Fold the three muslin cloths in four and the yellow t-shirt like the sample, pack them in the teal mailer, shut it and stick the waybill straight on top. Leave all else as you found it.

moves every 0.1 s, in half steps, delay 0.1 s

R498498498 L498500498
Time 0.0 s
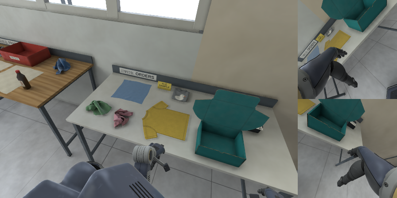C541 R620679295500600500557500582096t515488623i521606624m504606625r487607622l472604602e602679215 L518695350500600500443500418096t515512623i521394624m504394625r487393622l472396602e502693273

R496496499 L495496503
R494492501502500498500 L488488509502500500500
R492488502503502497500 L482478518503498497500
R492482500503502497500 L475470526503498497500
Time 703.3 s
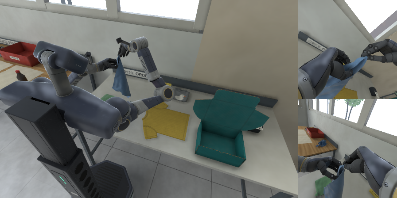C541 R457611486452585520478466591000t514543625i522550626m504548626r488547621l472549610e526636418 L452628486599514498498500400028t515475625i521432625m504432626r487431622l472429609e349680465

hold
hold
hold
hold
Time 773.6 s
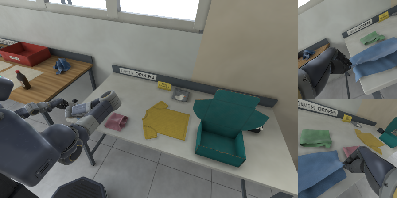C541 R413714441500595532590486541000t514542625i521551626m504547626r488547621l472549610e454635399 L348715463537588528470540414000t515458625i522449626m504450625r488453622l472451609e266686370

R497510486503498497500e495510503 L497508488
Re497504503 L499502494500500500500
hold
hold
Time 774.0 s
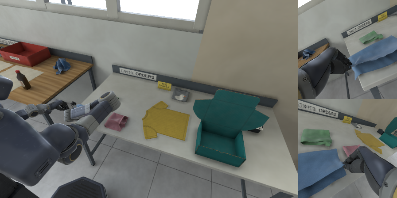C541 R412716439502594534589483542000t514542625i521551626m504547626r488547621l472549610e453637399 L347717461537588529470541414000t515458625i522449626m504450625r488453622l472451609e266685367

L502498498
R502500498
hold
R502500498
hold
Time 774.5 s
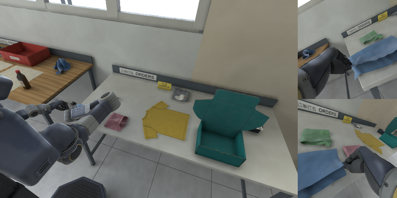C541 R412717439501594534589483542000t514542625i521551626m504547626r488547621l472549610e453637399 L347717461537588528470541414000t515458625i522449626m504450625r488453622l472451609e266685367

hold
R501502496 L499502496
R501506494e502514500 L499504494502500500500
R498510490e505526497 L498508492
R497510486e505528497 L498510490502500500500e498496492
R497510486502500500500 L498510490e496490493
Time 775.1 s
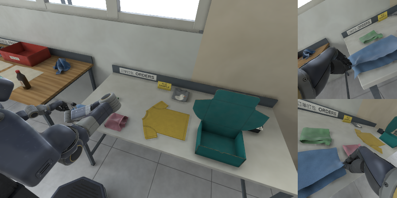C541 R412718438501594534589484542000t514542625i521551626m504547626r488547621l472549610e454640399 L347718461537588529470541414000t515458625i522449626m504450625r488453622l472451609e266686366

R497514484 L498512490504500499500e496494493
R497514484 L498512490e496496493
R497512486 L496512491502500500500e495494495
R497508488 L496508493e493494497
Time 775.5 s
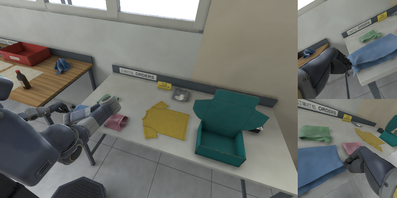C541 R411721435502594534589483542000t514542625i521551626m504547626r488547621l472549610e453643399 L346721459538587531470543415000t515458625i522449626m504450625r488453622l472451609e265685364

R500506492 L499504494e494494501
R501504494 L501502496e497496503
hold
hold
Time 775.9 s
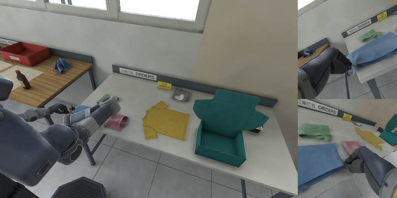C541 R411723434502594534589483542000t514542625i521551626m504547626r488547621l472549610e453645399 L346722458538587531470544415000t515458625i522449626m504450625r488453622l472451609e264683364

hold
Rt501508497i500495498m500499498r499502501l500502500 Lt501491497i498506498m500501499r500498500l500498500
Rt501498499i501504501m500505499r499508501l499507501 Lt501501499i499497500m499493500r499491501l499493500
Rt501488500i500513501m500517500r499521502l499517500 Lt500512499i499488500m500490499r500486500l499482501
Rt501485499i500517501m500519500r500515500l500519500 Lt501516499i499488499m500485500r500484500l500481500
Rt501485499i500516499r501509499l501514499 Lt501516499i500485498m500488500r501490499l501487500
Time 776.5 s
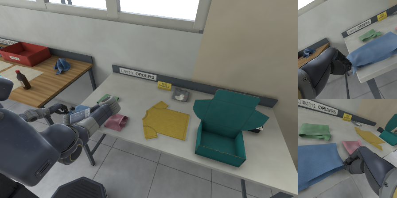C541 R411723434502594534589483542000t514539625i521553626m504552625r487555622l471556610e453645399 L346722458538587531470543415000t514460625i521446627m504445625r487445622l471444610e264683364

Rt500492500m500507500r501506499 Lt500509500i500490499m500491501r500491500l501494499
Ri500504499 Lt500503500i500495500r500495500
Rr500504500
Ri500499500 Ll500499500
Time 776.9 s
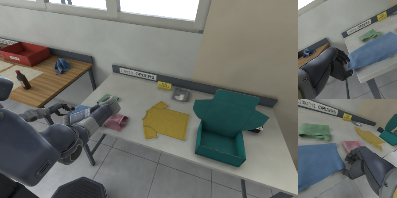C541 R411723434502594534589483542028t515525625i521568625m504567625r488568622l472570609e453645399 L346722458538587531470544415028t515475624i521432625m504432625r488432622l472430609e264683364

hold
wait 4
R503496495 L497498497
R506492490 L493496497
R511486485 L487492497
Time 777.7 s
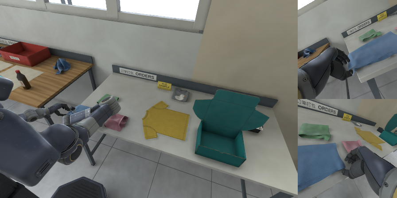C541 R411722433502594534589483542027t515525625i521568625m504567625r488568622l472570609e453644399 L345722458538587531470543415027t515475624i521432625m504432626r488432622l472430609e263683364

R514480481 L481490498502500500500
R514474481498496500500 L477488499
R516470488494490501500 L476486501500500500500
R515470493490486502500 L476482503498502502500
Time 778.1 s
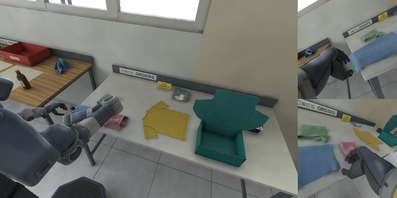C541 R414718430501594533588484544027t515525625i521568625m504567625r488568622l472570609e457642397 L341720458538587532470544415027t515475624i521432625m504432626r488432622l472430609e261679363

R515470495488484503500 L479480505497506503500
R514470497488482503500e534458476 L483476508495508505500
R512470499488482503500e528454478 L484474510495506505500
R510472500486482501500e529462475 L486472509495506505500
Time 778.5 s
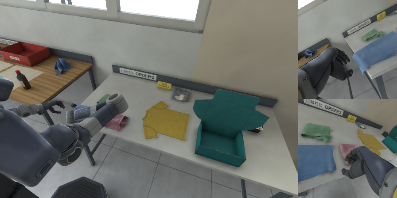C541 R417711429495597523581491558027t515525625i521568625m504567625r488568622l472570609e466631392 L336715460537589527465540415027t515475624i521432625m504432626r488432622l472430609e253662372

R511472502486482501500e529466473 L488470509495508505500
R509476502488484503500e527470474 L492470510497508505500
R507478505490486502500 L494470511497506505500
R505484503492488502500 L498476509497504505500
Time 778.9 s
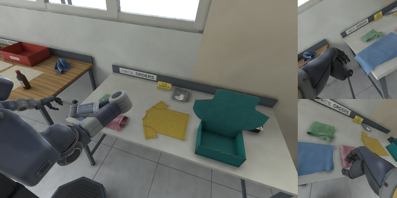C541 R418706430491599513573497568027t515525625i521568625m504567625r488568622l472570609e471625386 L334709463535591522459536416027t515475624i521432625m504432626r488432622l472430609e250644381

R504486501494490501500 L499480506
R502490500 L498486502498502500500
hold
hold
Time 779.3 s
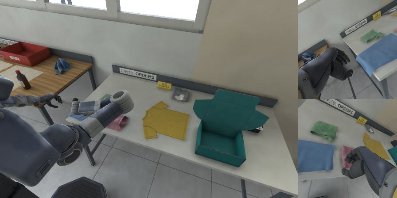C541 R418704430490599510570500571027t515525625i521568625m504567625r488568622l472570609e473623384 L333706464534592520457534417027t515475624i521432625m504432626r488432622l472430609e251636385

hold
R502500498
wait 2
L500500498
hold
